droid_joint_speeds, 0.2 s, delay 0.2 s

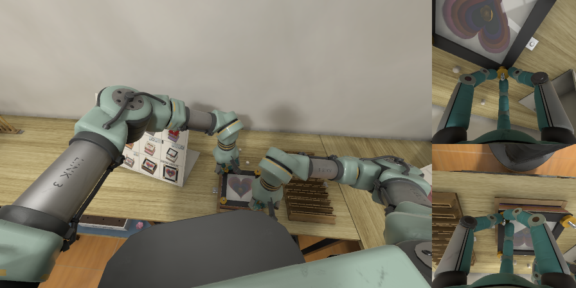R joints 45 49 -71 137 -164 122 170, 306 -207 71, 0 0 -100, 67 74 -1, 12, tips 0 -11 143, 14 -1 144, -6 16 143. L joints 89 -11 -122 72 -100 70 -166, 469 -115 67, 1 0 -100, -68 74 -1, 17, tips 0 16 147, 13 -15 146, -11 -7 144. Torso joints 387. Base. Camera 102 -15 668, 63 -11 -77, -17 -98 0

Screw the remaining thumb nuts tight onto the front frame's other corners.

[0.02, 0.00, 0.00, 0.00, 0.01, 0.01, 0.00, 0.88, 0.000, -0.058, 0.018, 0.075, 0.040, 0.026, -0.062, 0.040, 0.025, 0.01, 0.01, 0.00, 0.02, 0.00, 0.00, 0.01, 0.88, 0.000, 0.063, 0.025, 0.045, -0.082, 0.034, -0.046, -0.009, 0.017, 0.000, 0.000, 0.000, 0.00]
